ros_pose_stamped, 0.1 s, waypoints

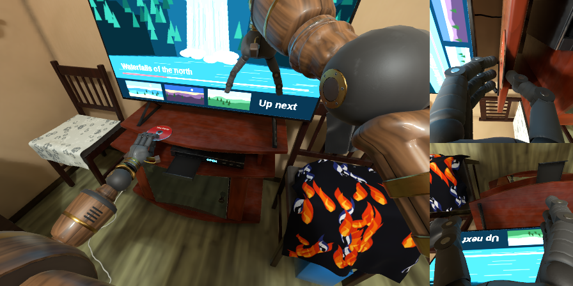R 671 43 942, 0 0 -100, 0 100 0, 126, tips 0 -75 145, 23 74 147, 0 74 147, -23 74 147. L 670 446 664, 100 4 -2, -2 0 -100, 14, tips 0 16 145, 23 -15 146, 0 -15 146, -23 -15 146. Camera 147 22 1147, 75 20 -63, 26 -97 0
right_pose: {position: {x: 0.6712, y: 0.0433, z: 0.9416}, orientation: {x: -0.001, y: -1.000, z: 0.001, w: 0.002}}
right_gripper: {position: 0.1261}
right_thumb: {thumb_x: 0.0000, thumb_y: -0.0753, thumb_z: 0.1451}
right_index: {index_x: 0.0230, index_y: 0.0736, index_z: 0.1467}
right_middle: {middle_x: 0.0000, middle_y: 0.0736, middle_z: 0.1467}
right_ring: {ring_x: -0.0230, ring_y: 0.0736, ring_z: 0.1467}
left_pose: {position: {x: 0.6705, y: 0.4464, z: 0.6637}, orientation: {x: -0.514, y: 0.495, z: -0.486, w: 0.505}}
left_gripper: {position: 0.0140}
left_thumb: {thumb_x: 0.0000, thumb_y: 0.0163, thumb_z: 0.1448}
left_index: {index_x: 0.0230, index_y: -0.0154, index_z: 0.1462}
left_middle: {middle_x: 0.0000, middle_y: -0.0154, middle_z: 0.1462}
left_ring: {ring_x: -0.0230, ring_y: -0.0154, ring_z: 0.1462}

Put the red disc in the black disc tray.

right_pose: {position: {x: 0.6704, y: 0.0428, z: 0.9413}, orientation: {x: -0.001, y: -1.000, z: 0.001, w: 0.001}}
left_pose: {position: {x: 0.6706, y: 0.4462, z: 0.6640}, orientation: {x: -0.517, y: 0.496, z: -0.484, w: 0.502}}
left_gripper: {position: 0.0121}
left_thumb: {thumb_x: 0.0000, thumb_y: 0.0144, thumb_z: 0.1449}
left_index: {index_x: 0.0230, index_y: -0.0134, index_z: 0.1462}
left_middle: {middle_x: 0.0000, middle_y: -0.0134, middle_z: 0.1462}
left_ring: {ring_x: -0.0230, ring_y: -0.0134, ring_z: 0.1462}
